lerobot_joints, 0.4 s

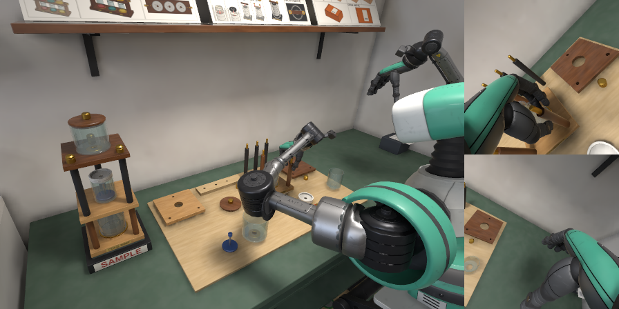R joints 132 71 -66 106 -93 111 -139, 438 -340 414, 0 0 -100, 98 -18 0, 96, tips 15 -12 123, 21 106 124, 4 106 125, -13 107 122, -28 104 102. L joints 93 21 -75 100 46 -83 62, 568 -44 136, 6 -1 -100, -97 22 -6, 24, tips 14 -26 124, 24 -64 126, 6 -65 126, -10 -41 57, -22 -41 52. Torso joints 169. Base. Camera -79 665 660, 74 -48 -46, -54 -84 2
{"right_j1.pos": 132.0, "right_j2.pos": 71.4, "right_j3.pos": -65.9, "right_j4.pos": 106.2, "right_j5.pos": -92.9, "right_j6.pos": 111.0, "right_j7.pos": -138.8, "right_grip.pos": 100, "right_thumb_x.pos": 15.0, "right_thumb_y.pos": -12.0, "right_thumb_z.pos": 123.1, "right_index_x.pos": 21.1, "right_index_y.pos": 105.7, "right_index_z.pos": 124.2, "right_middle_x.pos": 4.0, "right_middle_y.pos": 106.3, "right_middle_z.pos": 125.3, "right_ring_x.pos": -12.5, "right_ring_y.pos": 106.7, "right_ring_z.pos": 121.6, "right_little_x.pos": -28.1, "right_little_y.pos": 104.4, "right_little_z.pos": 102.2, "left_j1.pos": 92.6, "left_j2.pos": 21.4, "left_j3.pos": -75.1, "left_j4.pos": 99.8, "left_j5.pos": 46.4, "left_j6.pos": -83.2, "left_j7.pos": 61.8, "left_grip.pos": 25, "left_thumb_x.pos": 14.5, "left_thumb_y.pos": -25.9, "left_thumb_z.pos": 124.3, "left_index_x.pos": 24.5, "left_index_y.pos": -64.4, "left_index_z.pos": 125.7, "left_middle_x.pos": 5.8, "left_middle_y.pos": -65.4, "left_middle_z.pos": 125.7, "left_ring_x.pos": -9.6, "left_ring_y.pos": -41.0, "left_ring_z.pos": 57.2, "left_little_x.pos": -22.1, "left_little_y.pos": -40.6, "left_little_z.pos": 52.4, "t1.pos": 169.3, "forward.pos": 0.0, "left.pos": 0.0, "turn_left.pos": 0.0}

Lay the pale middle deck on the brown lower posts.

{"right_j1.pos": 132.1, "right_j2.pos": 71.4, "right_j3.pos": -65.9, "right_j4.pos": 106.2, "right_j5.pos": -92.9, "right_j6.pos": 111.0, "right_j7.pos": -138.8, "right_grip.pos": 100, "right_thumb_x.pos": 14.9, "right_thumb_y.pos": -12.0, "right_thumb_z.pos": 123.1, "right_index_x.pos": 21.1, "right_index_y.pos": 105.6, "right_index_z.pos": 124.3, "right_middle_x.pos": 3.9, "right_middle_y.pos": 106.3, "right_middle_z.pos": 125.3, "right_ring_x.pos": -12.6, "right_ring_y.pos": 106.7, "right_ring_z.pos": 121.6, "right_little_x.pos": -28.2, "right_little_y.pos": 104.3, "right_little_z.pos": 102.2, "left_j1.pos": 93.6, "left_j2.pos": 21.1, "left_j3.pos": -74.1, "left_j4.pos": 99.5, "left_j5.pos": 47.4, "left_j6.pos": -84.2, "left_j7.pos": 61.2, "left_grip.pos": 29, "left_thumb_x.pos": 14.5, "left_thumb_y.pos": -25.4, "left_thumb_z.pos": 124.3, "left_index_x.pos": 23.5, "left_index_y.pos": -68.3, "left_index_z.pos": 125.7, "left_middle_x.pos": 5.8, "left_middle_y.pos": -67.1, "left_middle_z.pos": 125.7, "left_ring_x.pos": -9.6, "left_ring_y.pos": -39.9, "left_ring_z.pos": 63.2, "left_little_x.pos": -21.1, "left_little_y.pos": -39.6, "left_little_z.pos": 58.4, "t1.pos": 169.3, "forward.pos": 0.0, "left.pos": 0.0, "turn_left.pos": 0.0}
